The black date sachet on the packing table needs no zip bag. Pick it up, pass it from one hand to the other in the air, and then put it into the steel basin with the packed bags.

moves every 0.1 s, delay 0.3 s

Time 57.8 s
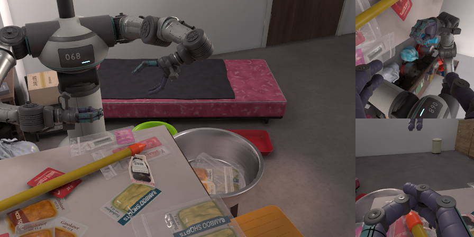C533 R447631451597507524524495403000t500501592i508495594m492495594e358632470 L477610458418555488445417492057t500535596i508466597m492466597e484595510

Rt500497501
hold
Rt500494503i500510505m500510505
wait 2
Rt500493502
hold
Rt500494501i500509504
Rt500497500i500507503m500508503
hold
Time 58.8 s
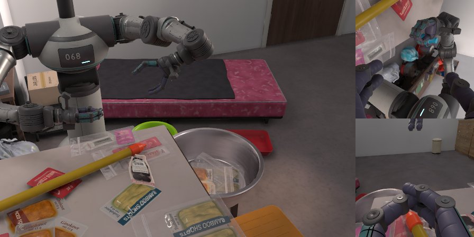C533 R447631451597507524524495403000t500500591i508495594m492494594e358632470 L477610458418555488445417492057t500535596i508466597m492466597e484595510

Rt500497501
Rm500508504
Rt500494502i500510505m500510505
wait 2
Rt500496501i500508504m500508504
Rm500508504
hold
Ri500508504
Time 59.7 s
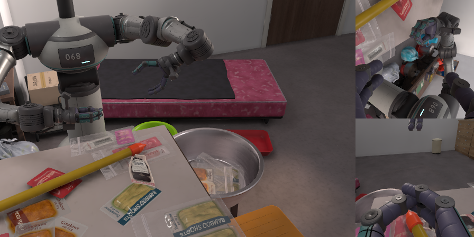C533 R447631451597507524524495403000t500500590i508494594m492494594e358632470 L477610458418555488445417492057t500535596i508466597m492466597e484595510

hold
Rt500494502i500510505m500510505
Rt500496501i500508504m500508504
hold
Rt500497500
R502500499501502501500t500493501i500513505m500513505 L504501503500500498500
R504501497502505504500t500477505i500529508m500529508 L511502508500499496500
R506502496502508507500t500461504i500542507m500542507 L520503514499497494500
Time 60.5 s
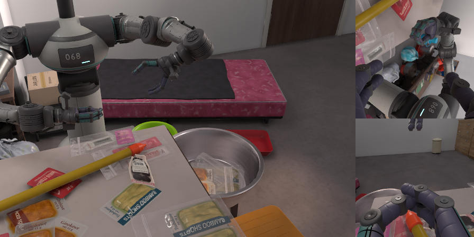C533 R447631451597507524524495403000t500500590i508494594m492494593e358632470 L477610458418555488445417492057t500535596i508466597m492466597e484595510

R509503494503511510500t500457502i500542504m500544505 L527505520499497492500
R510504493504513511500t500472499i500529498m500530498 L531506522499497492500
R510504493505514511500t500487498i500515496m500515496e503473494 L532507522498496491500
R511505494505514511500t500497500i500506497m500506497e508467494 L528506520498496492500
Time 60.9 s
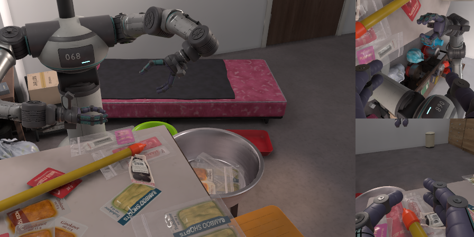C533 R449632450598514515516499401034t500476596i508521602m492520602e358629469 L484612463422561486440421491057t500535596i508466597m492466597e486589514

R511505495504514511500t500501501e514457494 L522504517499497493500
R511506495504514511500t500502501m500500499 L517503512500498495500
R511507496505514511500i500500499 L511502508500499496500
R510508495505514512500t500501501 L506501505
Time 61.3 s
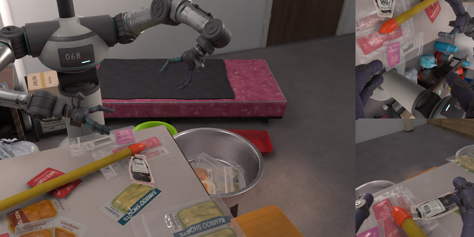C533 R454634446595530497494507400073t500456594i508540599m492541598e360618466 L496615471431569480431428490057t500535596i508466597m492466597e492583523

R509508493505515512500t500501501i500499499 L502500502
R510508493504515512500
R510509495504514512500m500499499
R510509496504514511500t500501500
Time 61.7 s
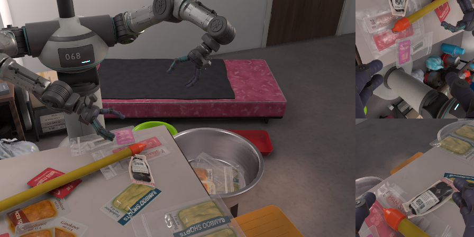C533 R459637444587546481473511404071t500458595i508540598m492540598e372595468 L501616474434572479428431489057t500535596i508466597m492466597e493582526

R511510496504514511500
R512510497504514511500
R512511498505514511500
R512512498505514512500
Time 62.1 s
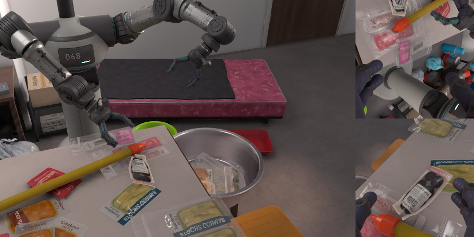C533 R462641442574559468454511412069t500459596i508540597m492539597e390584477 L501616474434572479428431489057t500535596i508466597m492466597e493582526

R513512500505513512500t500500501e524521511
R512510500504512510500e515525503
R509509499502510508500e509526498
R506507499502508506500e506524498
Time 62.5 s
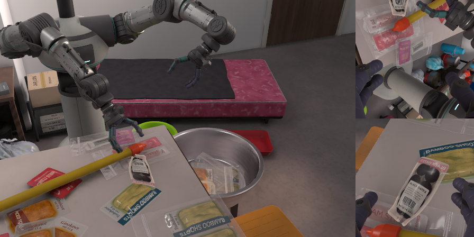C533 R468646440552575459433506426068t500460595i508540597m492539597e405587486 L501616474434572479428431489057t500535596i508466597m492466597e493582526

R503504499501506504500e504519497
R502502500501503502500
hold
R500500500500500500500
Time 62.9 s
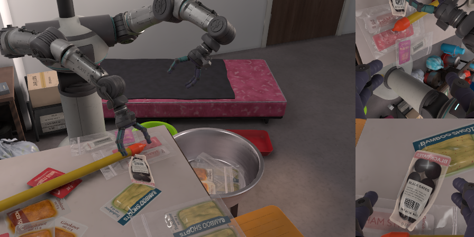C533 R472650440537581456423501436069t500459596i508540597m492539597e410598486 L501616474434572479428431489057t500535596i508466597m492466597e493582526

hold
hold
hold
hold
hold
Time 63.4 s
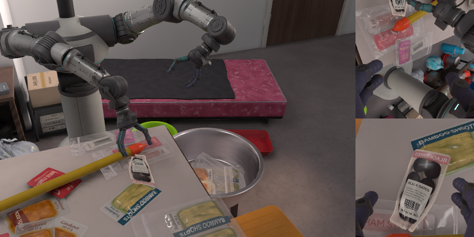C533 R472651440536582455422500438068t500460596i508540597m492539597e410601486 L501616474434572479428431489057t500535596i508466597m492466597e493582526

hold
hold
hold
hold
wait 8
